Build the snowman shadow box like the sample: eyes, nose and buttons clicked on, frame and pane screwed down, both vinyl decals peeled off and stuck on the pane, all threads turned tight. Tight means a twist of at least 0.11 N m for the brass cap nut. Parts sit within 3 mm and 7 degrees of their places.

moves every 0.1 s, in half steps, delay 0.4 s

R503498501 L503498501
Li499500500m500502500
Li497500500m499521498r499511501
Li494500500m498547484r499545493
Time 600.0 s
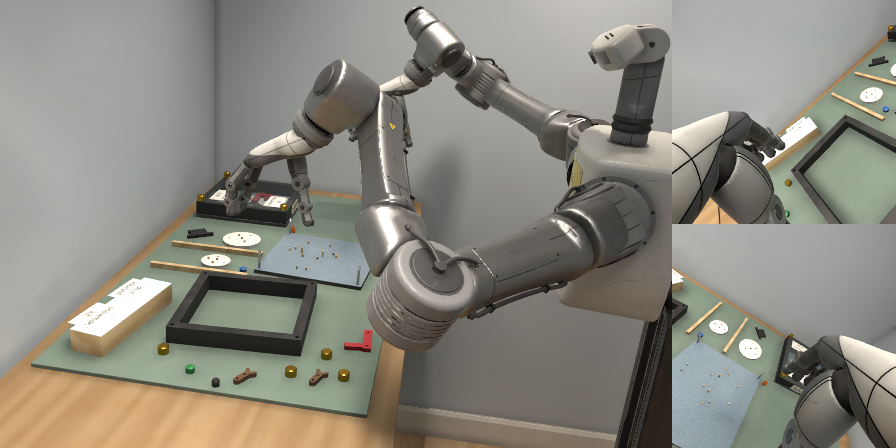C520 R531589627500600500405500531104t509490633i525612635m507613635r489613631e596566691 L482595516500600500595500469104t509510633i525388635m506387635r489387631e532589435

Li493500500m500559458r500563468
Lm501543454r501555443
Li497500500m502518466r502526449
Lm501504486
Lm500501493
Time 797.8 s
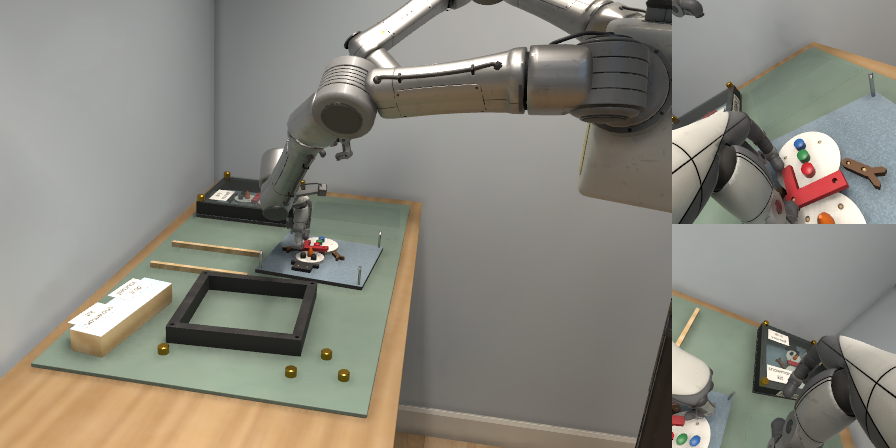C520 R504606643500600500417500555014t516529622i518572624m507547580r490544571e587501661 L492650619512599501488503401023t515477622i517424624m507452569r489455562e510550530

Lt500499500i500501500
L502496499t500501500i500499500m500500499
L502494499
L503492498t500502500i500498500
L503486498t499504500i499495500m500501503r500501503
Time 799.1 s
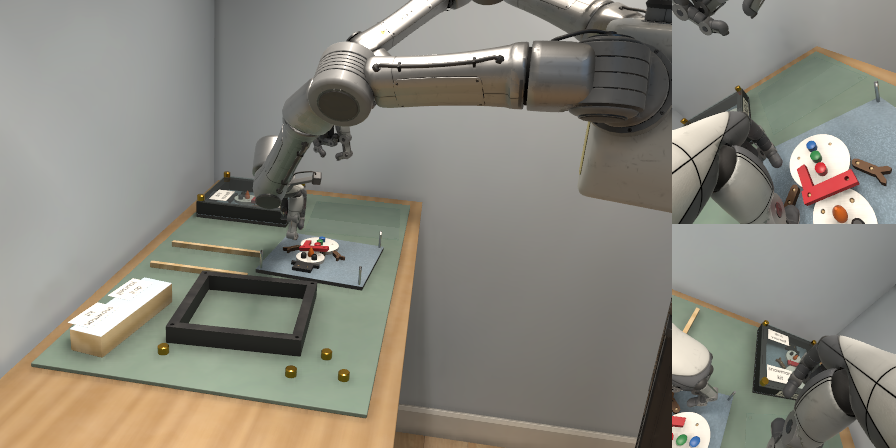C520 R504606643500600499417500555014t516529622i518572624m507547580r490544571e587501661 L488643616512599502488503401029t515481622i516418624m507453579r489456570e508544527

hold
L507496496500498500500t500497500i500504500
L515496494500496500500t501496500i501505500
L520494491498494501500i501505500
L524494490498494501500t501497500i501505500
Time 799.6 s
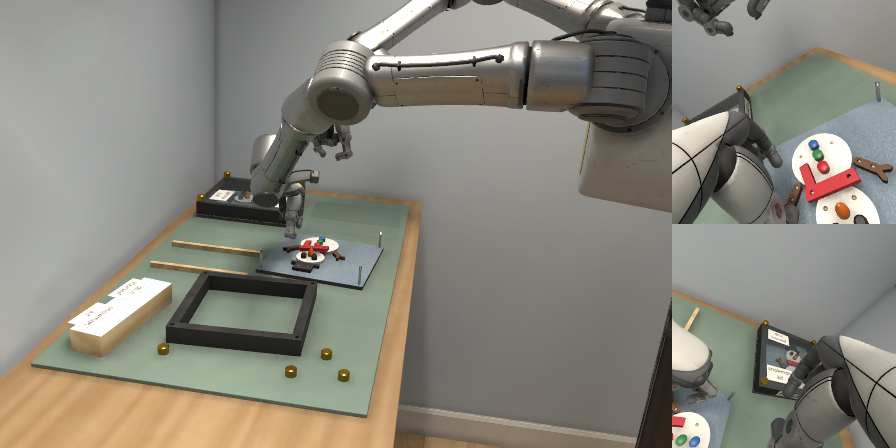C520 R504606644500600499417500555014t516529622i518572624m507547580r490544571e587501661 L488643616512599501488503401029t515481622i516418624m507453580r489456571e508544527

L526496489500492500500t501496500i501505500
L528500488500490500500i500505500
L532504488497490499500t501496500i500505500
L532506488497490499500t501495500i500505500
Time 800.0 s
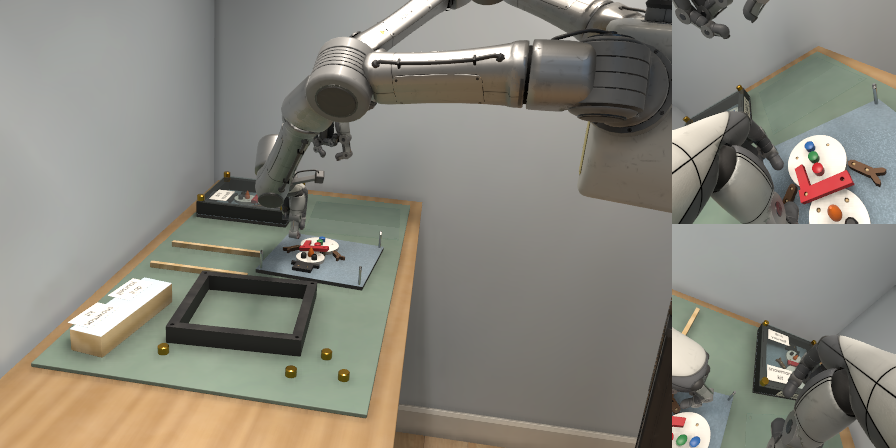C520 R504606643500600499417500555014t516529622i518572624m507547580r490544571e587501661 L491642615512599501491502400023t515477622i517423624m507453580r489456571e507541525

L528506488498490501500t501495500i501505500
L522506490t501495500i501505500
L517506493500496500500t501495500i501505500
L518508494499494498500t501495500i501505500
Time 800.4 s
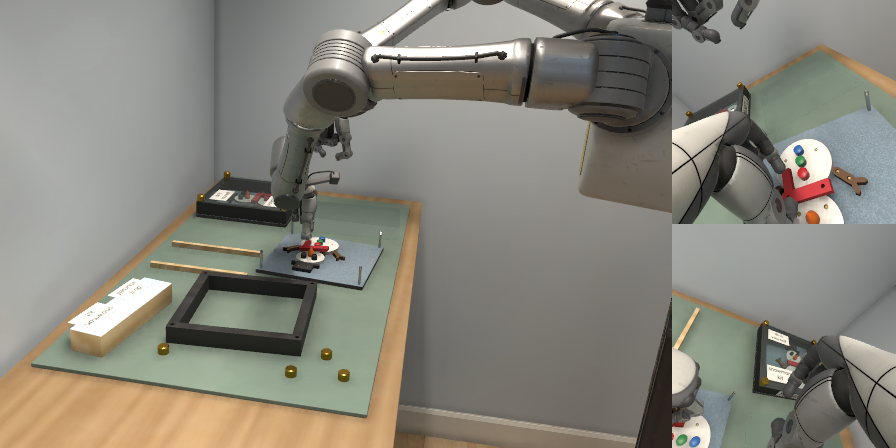C520 R504606643500600499417500555014t516529622i518572624m507547580r490544571e587501661 L497643613512599501498501400016t516473622i518429624m507453580r489456571e506539521

L514508496t501495500i500505500
L508510498t501495500i500505500
L503512498t501495500i500505500
L502512499t501495500i501505499
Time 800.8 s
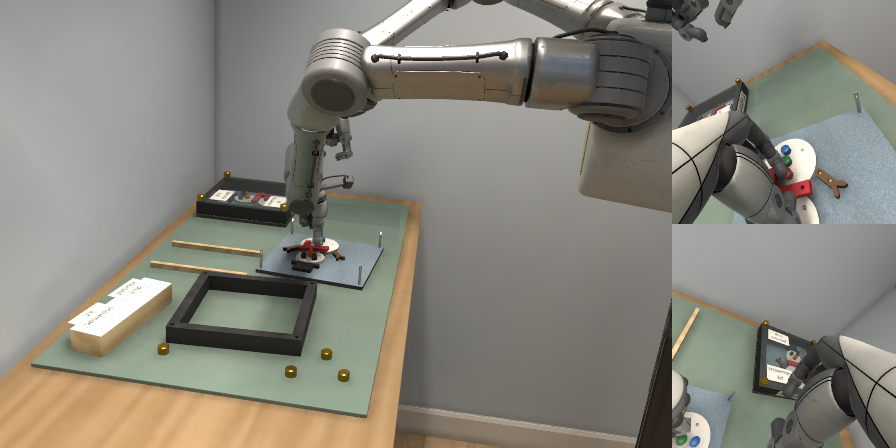C520 R504606643500600499417500555014t516529622i518572624m507547580r490544571e587501661 L501645611512599501504500400006t517467622i519435624m507453580r489456571e505540519

L502508499t501495500i501505499
L502504499t500496500i500503500
Lt501495500
L501502497t500497499i500502500m500500499r500500499
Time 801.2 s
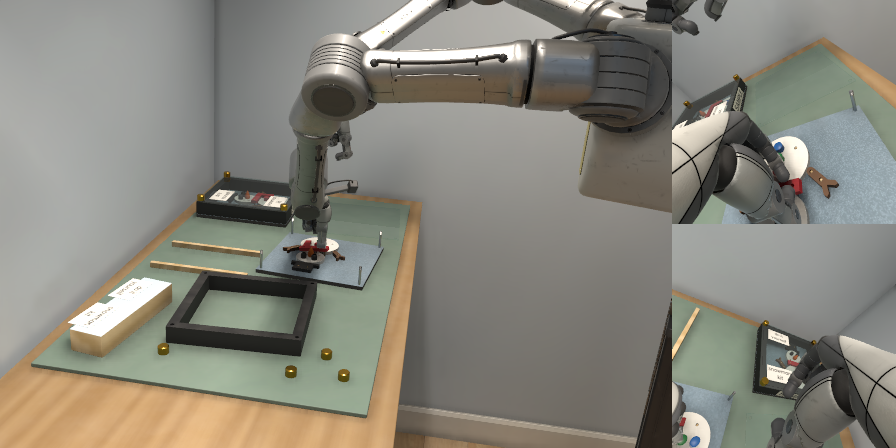C520 R504606643500600499417500555014t516529622i518572624m507547580r490544571e587501661 L502648611513599501505500400000t518461622i519441624m507453580r489456571e506542519

L501504497t502485493i503513492m500500497r500500497
L502504499t503473485i505524483m500500496
L503504501t505467480i507528477r500500497
Lt505468481m500500497r500500497
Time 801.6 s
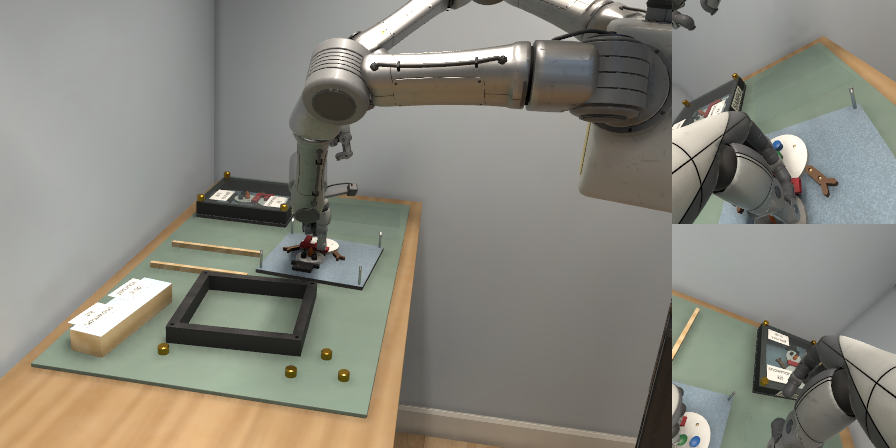C520 R504606643500600500417500555014t516529622i518572624m507547580r490544571e587501661 L502648611513599501505500400000t518457623i520445623m507453580r489456571e506543519

L503500501t504468481m500500497r500500497
Lt504468482m500500497r500500497
L503502501t504469482m500500497r500499497
L503500501t504469481m500500497r500499497
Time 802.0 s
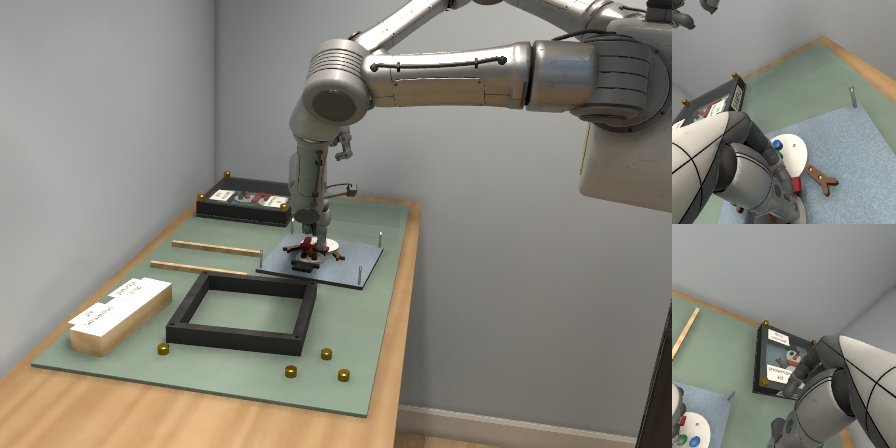C520 R504606643500600499417500555014t516529622i518572624m507547580r490544571e587501661 L502649611513599501505500400000t519456621i520447622m507453576r489456568e506543519

Lt504469481m500500497r500499497
Lt504469481m500500497
Lt504469481m500499497r500499498
Lt504469481
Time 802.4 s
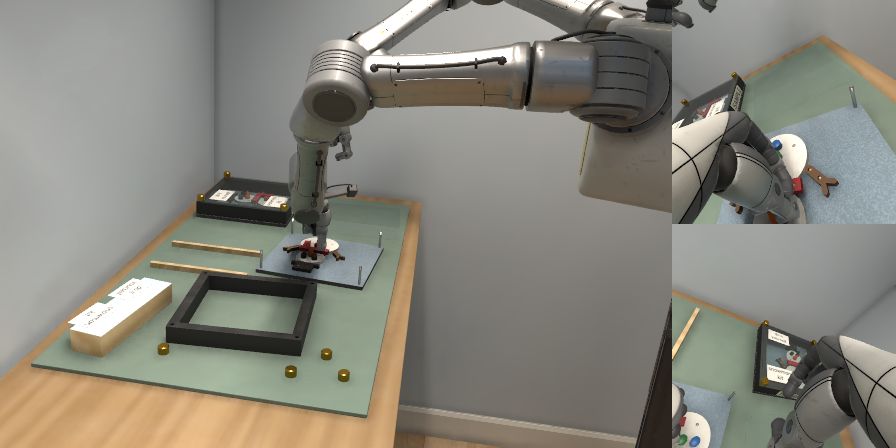C520 R504606643500600499417500555014t516529622i518572624m507547580r490544571e587501661 L502649611513599501505500400000t519455621i520447622m507453573r489456564e506543520

Lt504469481r500498499
L501498497t506474486i506523483m500499497r500499498
Lt504479489i504518487r500499497
Lt503485493i503512492m500499497r499499498
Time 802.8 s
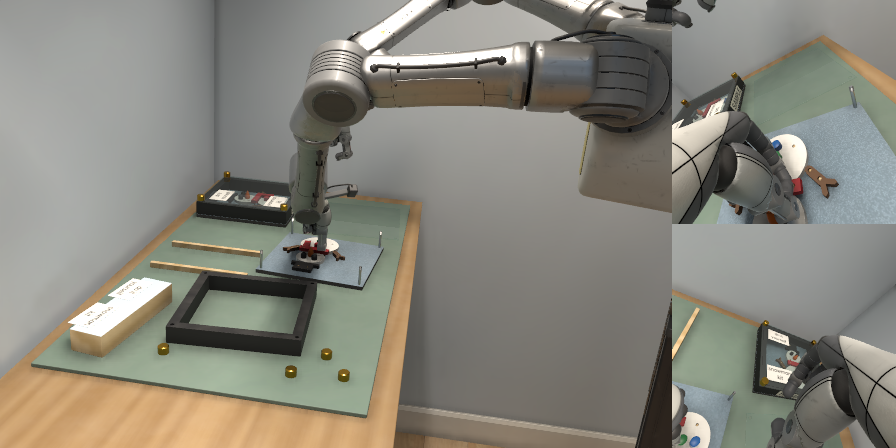C520 R504606643500600500417500555014t516529622i518572624m507547580r490544571e587501661 L502649611513599501505500400000t519455621i520447622m507452569r489455561e506543520

Lt502491496i502507495m500499497r499499498
Lt500498498i501501498r500499498
Rt500498500i500502500 L503496498t500501499i500498500r500499499
Rt500496500i500503500 L503490498t499507500i498493501m500501503r500500502
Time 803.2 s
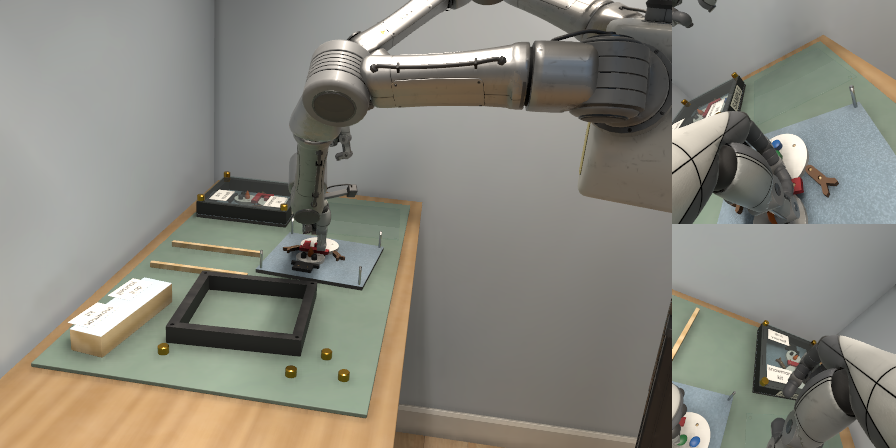C520 R504606643500600499417500555014t516529622i518572624m507547580r490544571e587501661 L502649611513599501505500400000t519456622i520446622m507451565r489453558e506543520

L502482499t498515501i498483502m500504508r500504506
L502472499t497519501i497479501m500504512r501505510
L500466496500498500500m499501510r500503511
L487476478500492500500t499507500m499500507
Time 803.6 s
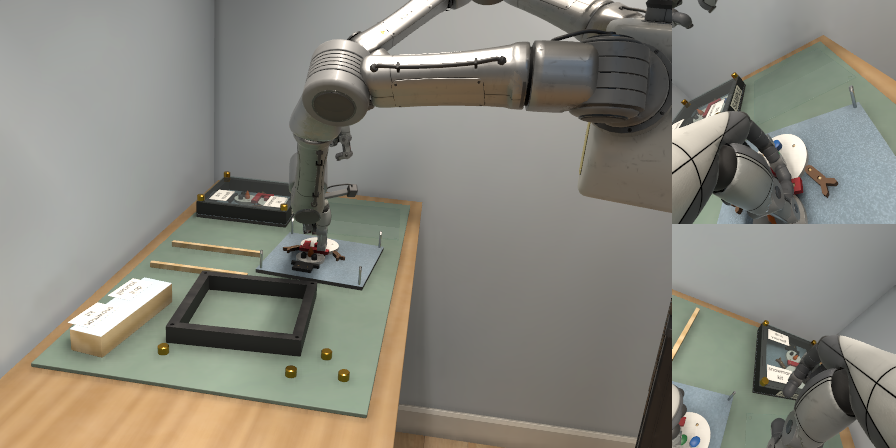C520 R504606643500600499417500555017t516528622i518574624m507547580r490544571e587501661 L502648611512599501505500400000t518458621i520443622m507450564r489453558e506543520

L472492456500486500500m500499506r500499505
L457498435500478500500i500501500
R501498495 L447498422500470500500t500499500m500499502
R500502477501498502500 L440500410500462500500
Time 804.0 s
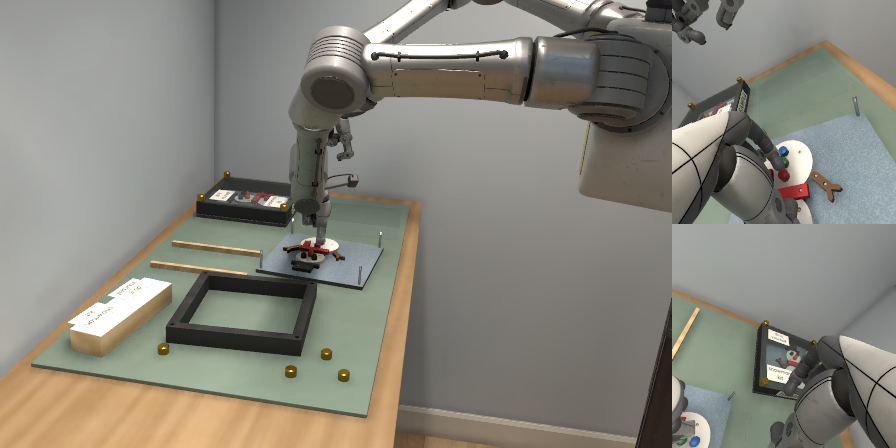C520 R504606644500600499417500555019t516526622i518575624m507547580r490544571e587501661 L501643609512599501507500400022t515476622i517422623m507454576r489457569e505537517

R501508453501496502500 L436500403500456500500
R497516432498492501500 L434498402500450500500t500499500
R496524417498490501500 L433500400500448500500t500499500i499501500e504504428
R496538403498486501500 L433502400498446501500i500501500
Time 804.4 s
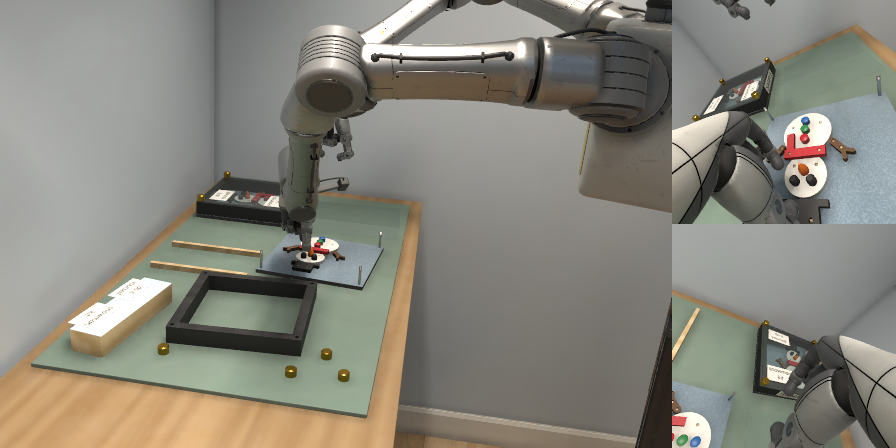C520 R504607642500600500416500555019t516526622i518575624m507547580r490544571e586501660 L489643593512599504529500404021t515476622i518423623m507453580r489457572e503537500

R495546392497482502500 L434500402498444501500
R495552387495480503500 L434500402500444500500
R495556385495478503500e453550444 L434498402500446500500e511500455
R495558385495478503500e456554440 L435498404498448501500e509496464
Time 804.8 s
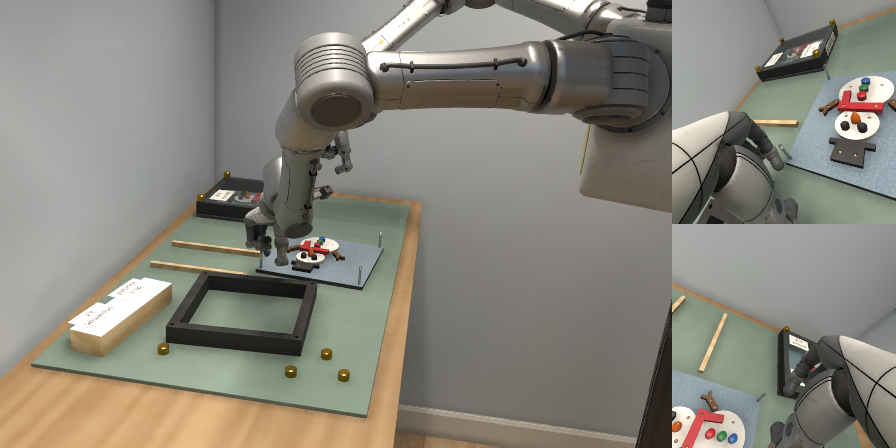C520 R503612624499600499412500548019t516526622i518575624m507547580r490544571e578505652 L474643571510599508564500423020t516475622i517424623m507453580r489457572e504537482

R496558389493478504500e461560442 L437498407498450501500e507498473
R495556387492478502500 L441498414499456503500e507500477
R495552387494478501500 L448498424499464503500e504502486
R496548394495480503500 L456498436498472501500
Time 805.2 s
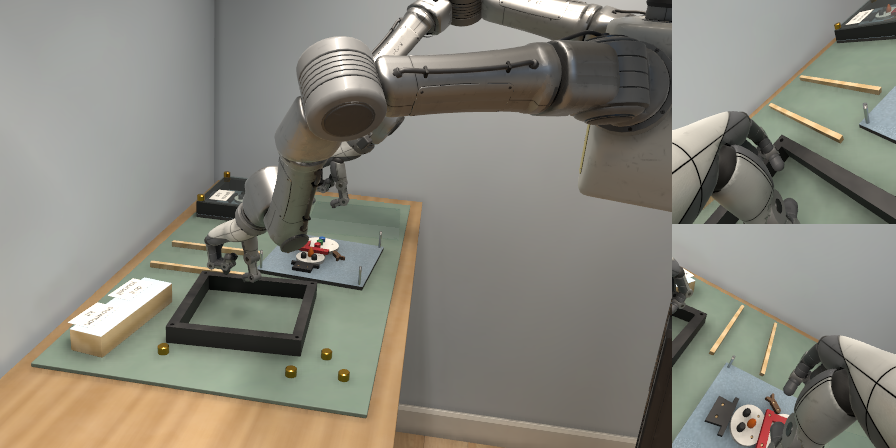C520 R501625598498600495406500533019t516526622i518575624m507547580r490544571e568515640 L458643549506599511590500456020t516475622i517424623m507453580r489457572e507537470

R496542403495484503500 L464498447498480501500
R497532416497488502500 L473496458498486501500
R495520429497490502500 L481496472498490501500
R498512445 L489496485
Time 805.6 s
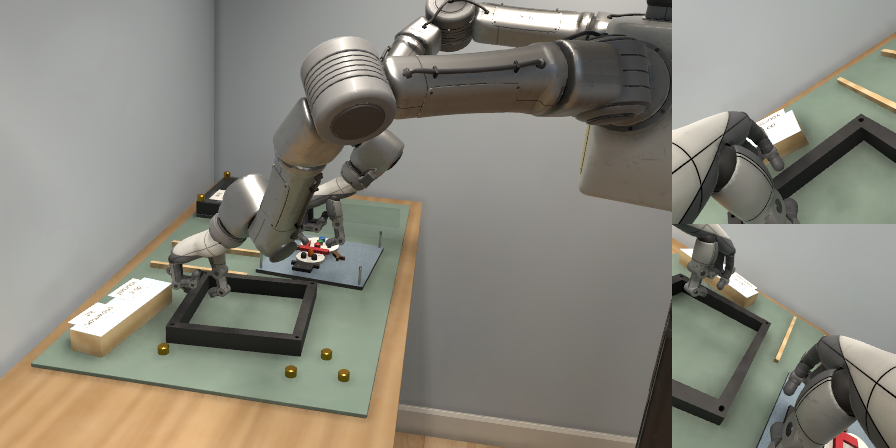C520 R499637573499600490401501517019t516526622i518575624m507547580r490544571e562527626 L446644532502599513599500483020t516475622i517424623m507453580r489457572e508536464

R500506461499496503500
R501500481 L504496502500500500500
R501498495
R503498501
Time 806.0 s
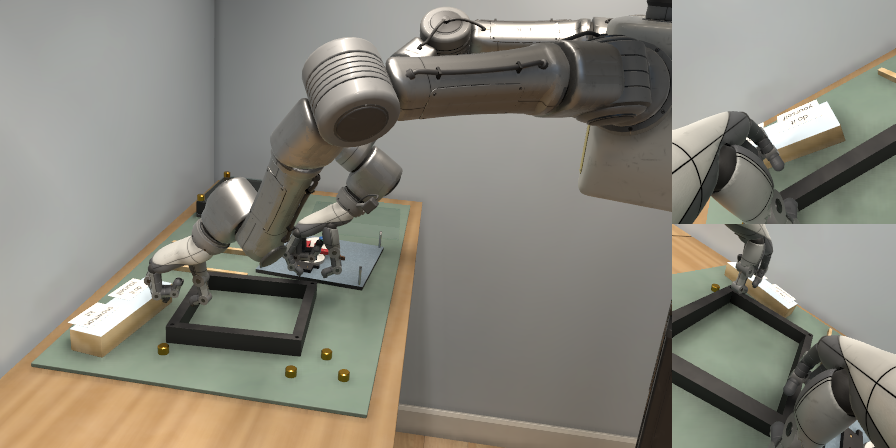C520 R498643556499599488400501510019t516526622i518575624m507547580r490544571e559535615 L441644525501599512600500491020t516475622i517424623m507453580r489457572e509536463

hold
hold
hold
hold
L504498502
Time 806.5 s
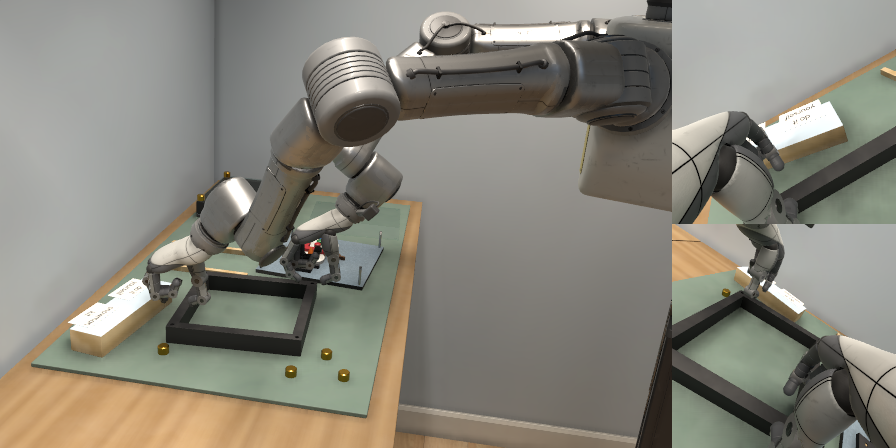C520 R498643553499599488400500509020t516526622i518575624m507547580r490544571e559536613 L441643525501599512600500491020t516475622i517424623m507453580r489457572e509536463

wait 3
R504516502 L504514500
R504532502 L505532501
R504532502 L503532501
R504524502 L502522499
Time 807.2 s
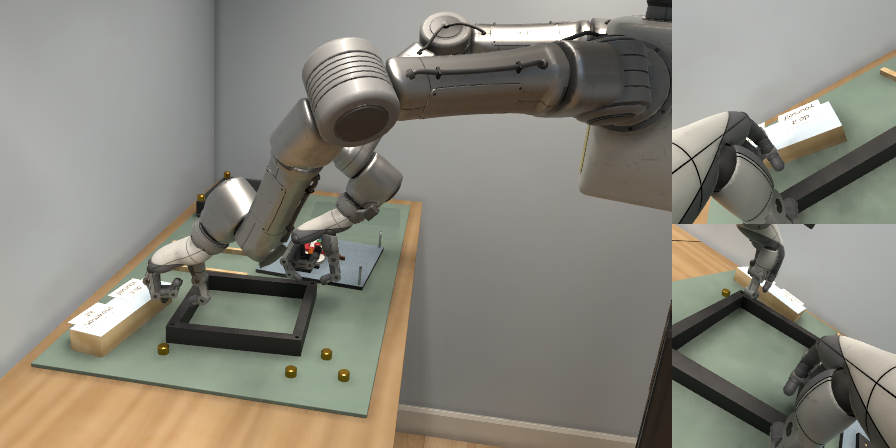C520 R497643553499599488400500509020t516526622i518575624m507547580r490544571e559536613 L441643525501599512600500491020t516475622i517424623m507453580r489457572e509536463

R504514500 L503514501
R506508499 L503506501
hold
hold
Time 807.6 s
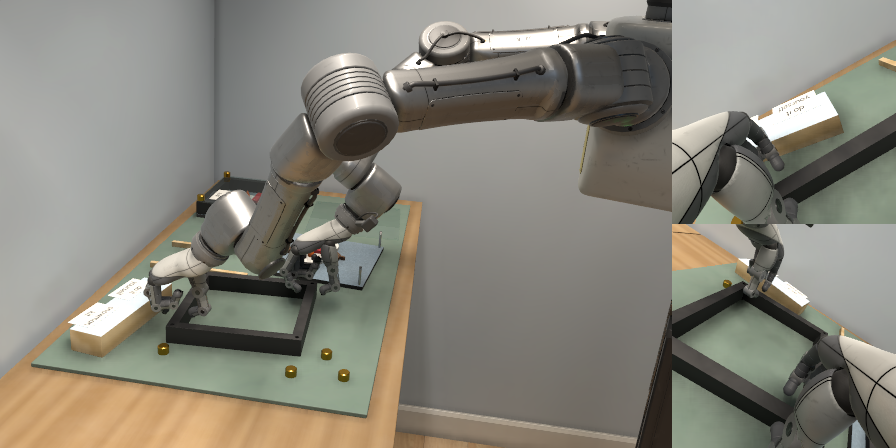C520 R497650554499599488400500509019t516526622i518575624m507547580r490544571e559541612 L441650525502599512600500491020t516475622i517424623m507453580r489457572e509542464

hold
Rt501504500i500496500 Lt500497500i500503500
Rt501505500i500495500 Lt501495500i500505500
Rt501505500i501495500
Rt501505500i501495500 Lt501496500i501505500
Rt501505500i501495500 Lt501496500i501505500
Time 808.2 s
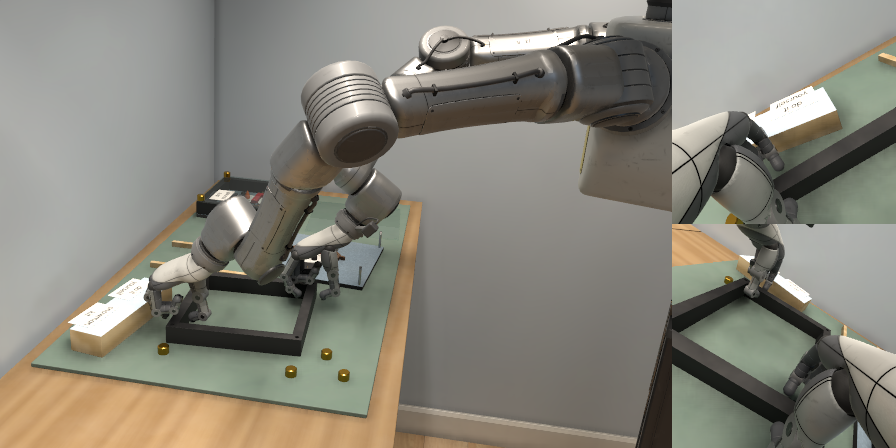C520 R498651554499599488400500509019t516526622i518575624m507547580r490544571e559542611 L441651525501599512600500491020t516475622i517424623m507453580r489457572e509543464

R503498501t501505500i500495500 Lt501496500
Rt501505500i500495500 Lt501496500i500505500
Rt501505500i500501500 Lt501496500i500505500
Rt500504498i501495497m500500499r500500499 Lt500501500i500505500
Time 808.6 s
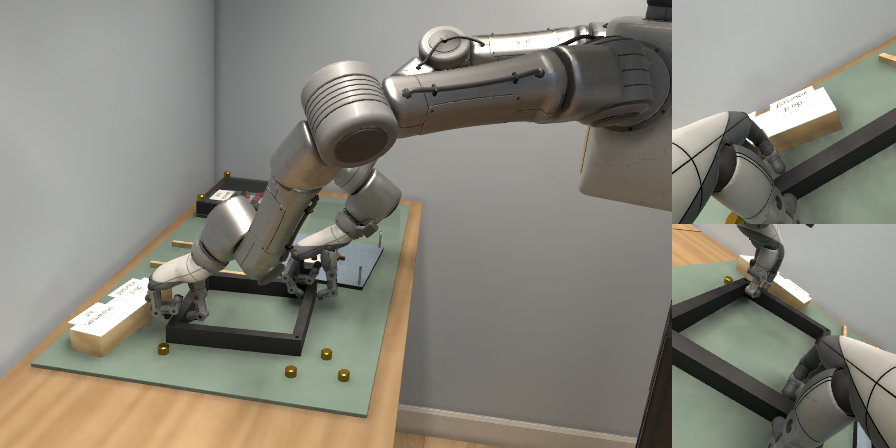C520 R498651554499599488400500509010t517532622i518569624m507547580r490544571e559542611 L441651525501599512600500491012t516469622i518430623m507453580r489457572e509543464

Rt501509496i502489494m500500497r500500497 Lt500498500i500502499
Rt501513495i503484493m500500496 Lt500493498i501507496m500500498r500500498
Rt501513496r500500497 Lt501486496i502511494m500500496r500500497
Rt501513496m500500497r500500497 Lt501485495i502513494r500500497
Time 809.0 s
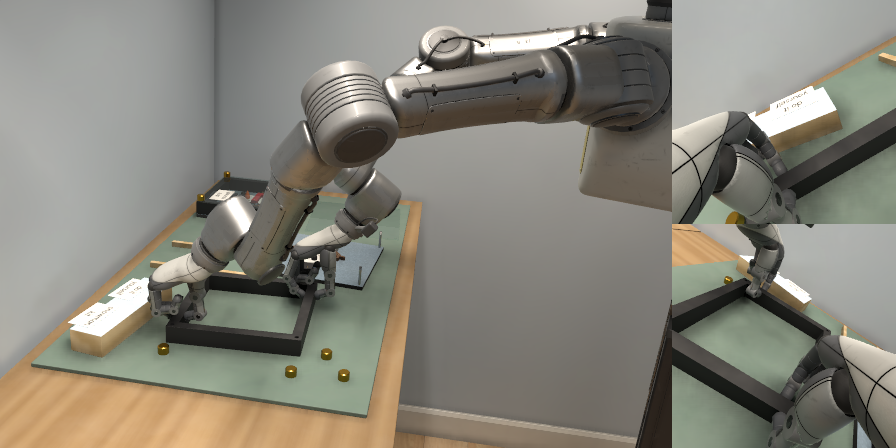C520 R498651554499599488400500509005t517536623i518567624m507547580r490544571e559542611 L441651525501599512600500491006t517466622i518434624m507453580r489457572e509543464

Rt501514495m500500497r500500497 Lt501485495i502514494m500500497r500500497
Rt501513495m500500497r500500497 Lt501486495m500500497r500500497
Rt501513495m500500497r500500497 Lt501486495m500500497r500500497
Rt501513495m500500497r500501497 Lt501486495m500500497r500500497
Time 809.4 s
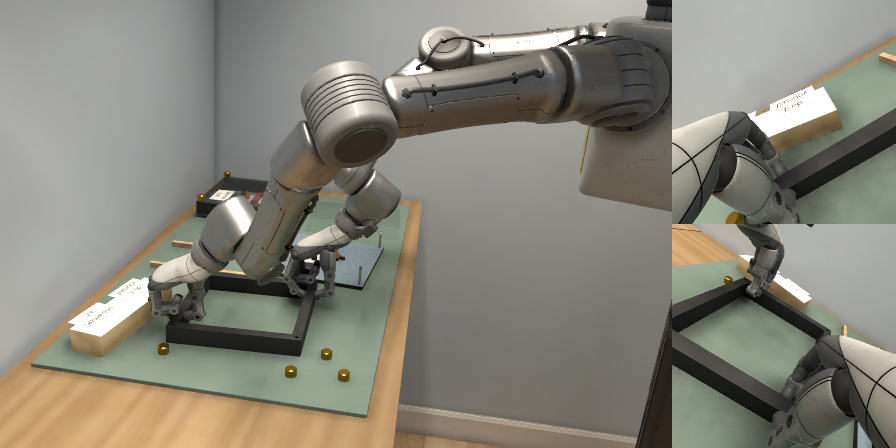C520 R498651554499599488400500509004t517536622i520565623m507547576r490544568e559543611 L441651525501599512600500491004t517464622i519435623m507453577r489457569e509543464

R503494501t501513495m500500497r500501497 L503494501t501486495m500500497r500499497
R504488502t501513495m500500497 L504488502t501486495m500500497r500499497
R505482504t501514495m500501497r500501498 L505480504t501486495m500500497r500499497e494486510
R506478503t501514495 L505478504t501486495m500499497
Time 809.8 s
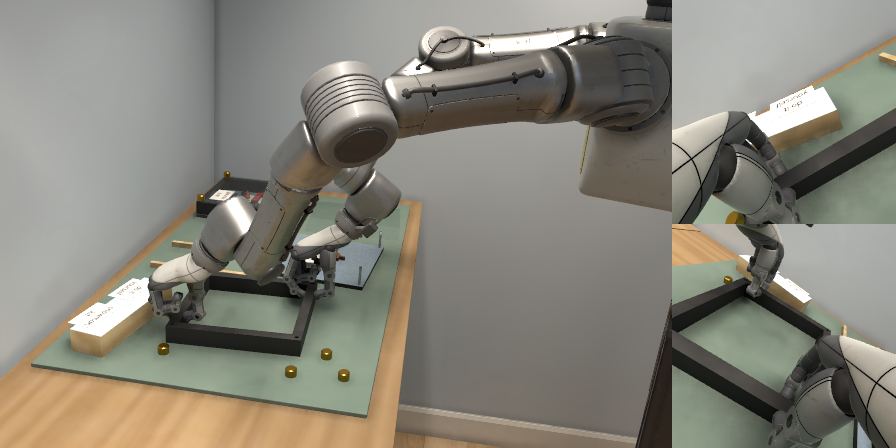C520 R498651554499599488400500509004t517536622i520565623m507547572r490544564e559543611 L441651525501599512600500491004t517464622i519436623m507453573r490457566e509543464

R510472508t501514495m500501499r499501499 L507470512t501486495r500499498
R513464518499500498500t501513495r499501499 L512464521t501486495
R522458534499502498500t501513495 L519456540500504500500t501486495m500499499r499498499
R533456553500504500500t501514495 L528454560t501486495
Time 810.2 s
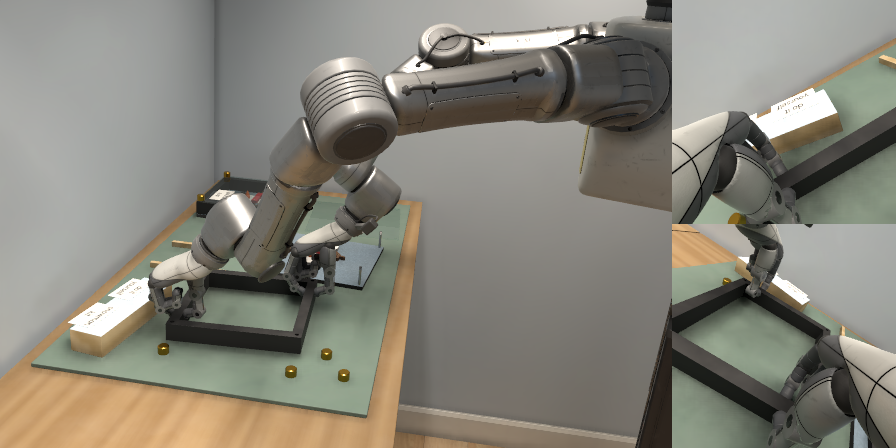C520 R498649554498599488400500509004t517536622i520565623m507548568r490545561e559540613 L441649526501599512600500491004t517464622i519436623m507453570r489455562e509540464

R539458567500504500500 L535458577500504500500t501486495e485472541
R545466578500504500500 L540464588500506500500t501486495
R548472586500506500500 L542470596500508500500t501486495
R549480585502506499500 L543478598500508500500t501486495e486494564
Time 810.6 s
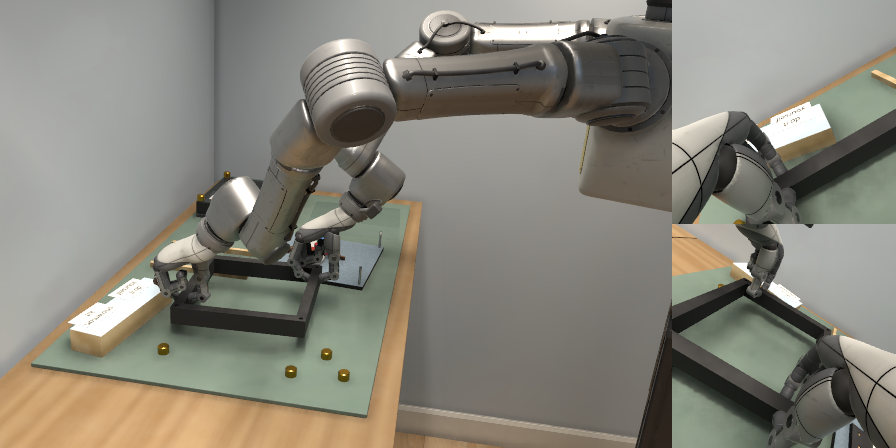C520 R501641559499599488401500511004t517536622i520565623m507548568r489546560e560531621 L444641532501599512599500490004t517464622i519436623m507451568r489454560e508535466

R549486585502506499500 L543484598500506500500t501486495e487496573
R550490586499506498500 L544488599500506500500t501486495e490506578
R551494588499506498500 L545492601500506500500t501486495e491510577
R549496587502506499500 L544494599500508500500t501486495e494510577
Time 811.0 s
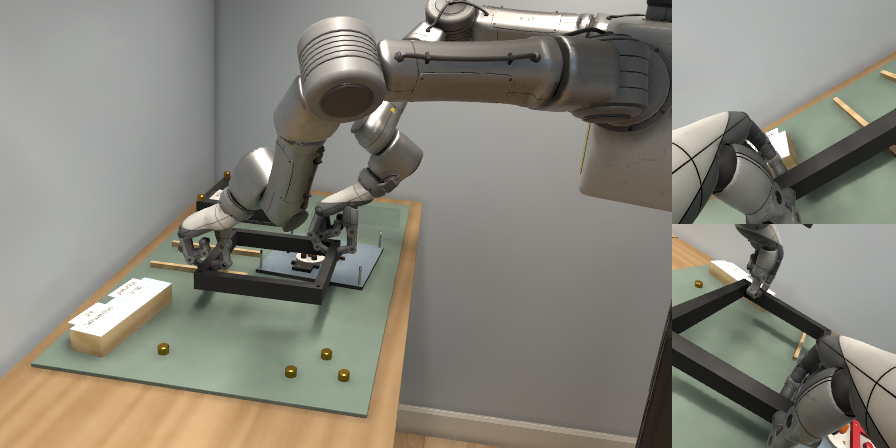C520 R510635577497599488401499515004t517536622i520565623m507548568r489546560e566523637 L452635551502599512599500485005t517464622i519436623m507451567r488453560e505531477

R549500585502506499500 L545498597500506500500t501486495e496514581
R548502583500506500500 L544500595500506500500t501486495e500516583
R543506577500504500500 L540504585t501486495e506518573
R538510568 L535506572501504502500t501486495e505522569
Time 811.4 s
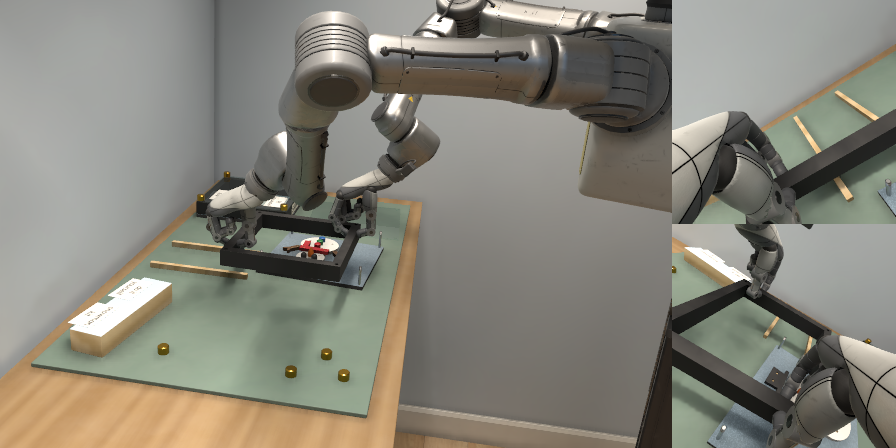C520 R520633595497599488402500520004t517536622i520565623m507548568r489546560e575520653 L461633573503599512598500481005t517464622i519436623m507451567r488453560e503531493

R528512553502502499500 L528510556t501486495
R521516536 L520514539500502500500t501486495
R514514520 L513512522500502500500t501486495
R507506508500500500500 Lt501486495
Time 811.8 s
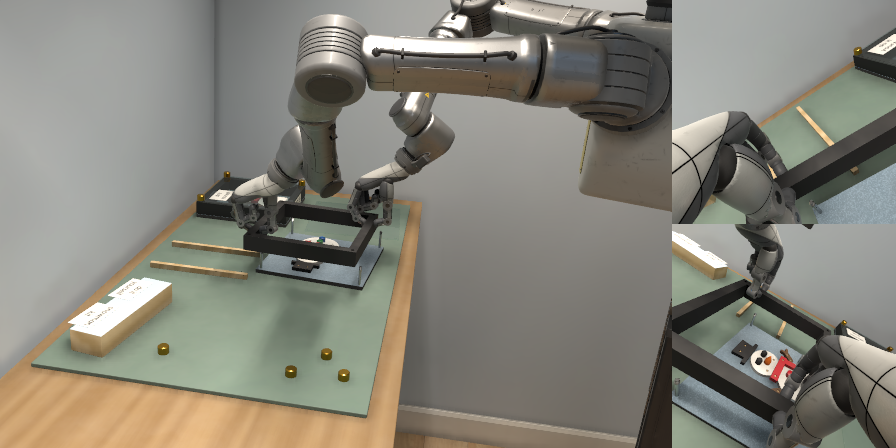C520 R529634613497599488403500524004t517536622i520565623m507548568r489546560e585519665 L469634593503599512597499477004t517464622i519436623m507451567r488453560e503534509

Lt501486495
R501498497 Lt501486495
Lt501486495
L502498499t501486495
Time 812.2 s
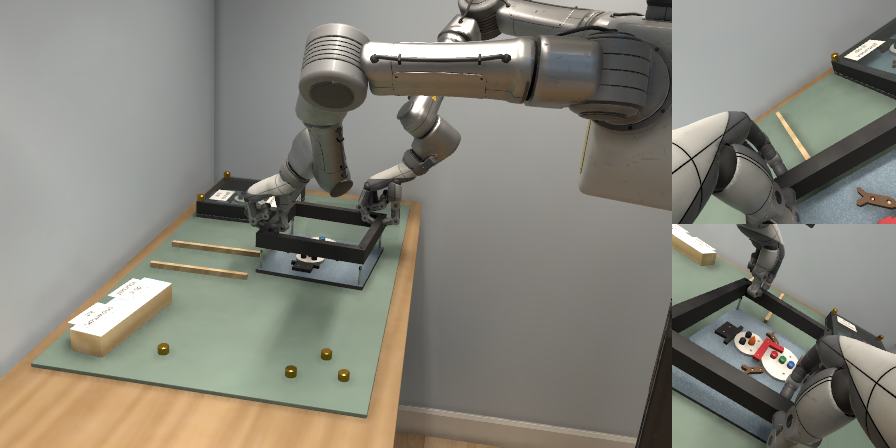C520 R533637620497599488403500525004t517536622i520565623m507548568r489546560e588521669 L473637601503599511597500475004t517464622i519436623m507451567r488453560e504538514

Lt501486495
R501498497 Lt501486495
R501498497 Lt501486495
Lt501486495
